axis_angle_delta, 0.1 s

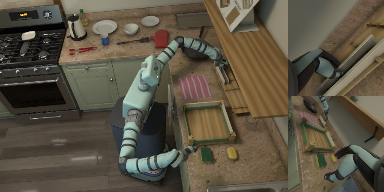R 450 -352 1140, 12 19 -98, 51 83 22, 60, tips 12 3 104, 17 76 106, 4 76 105. L 538 551 1000, 0 1 -100, -90 -44 0, 14, tips 13 -26 105, 18 -52 106, 4 -53 106. Base. Camera 508 -1023 2421, -27 60 -76, 94 34 -7

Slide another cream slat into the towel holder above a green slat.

right position: 0.0 0.0 0.0; gripper: 6.0; thumb: 0.0 0.0 0.0; index: 0.0 0.0 0.0; middle: 0.0 0.0 0.0
left position: -0.1 0.1 -0.6; gripper: 1.4; thumb: -0.1 0.0 0.0; index: 0.0 0.0 0.0; middle: 0.0 0.0 0.0
base: 0.0 0.0 0.0
